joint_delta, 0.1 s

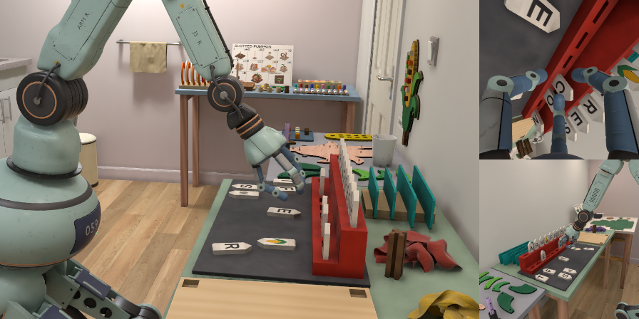R joints 3 16 126 -6 -10 4, 509 -27 829, 61 -2 -80, 80 0 61, 39, tips 0 -27 146, 24 14 147, -24 14 146. Torso joints 155. Base. Camera 527 -1133 1204, -12 95 -27, 99 13 2

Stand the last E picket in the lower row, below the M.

R481507395532745490500i500500500m500500500 B500500500
